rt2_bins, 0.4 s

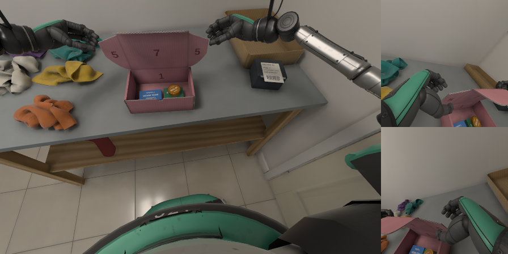R 619 -198 989, 10 88 -47, 99 -11 0, 41, tips 15 19 125, 21 75 125, 4 75 126, -13 75 122, -28 75 109. L 655 188 986, -8 -88 -47, -100 9 1, 42, tips 15 -18 125, 21 -75 125, 4 -75 125, -12 -76 122, -28 -78 109. Base. Camera 122 -15 1284, 49 -12 -86, -20 -98 2

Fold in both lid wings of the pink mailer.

0 129 150 116 128 128 127 187 128 133 128 128 123 128 128 122 128 128 123 128 128 122 128 125 106 116 128 128 128 180 128 124 128 128 133 128 128 133 128 128 133 128 128 133 128 128 128 128
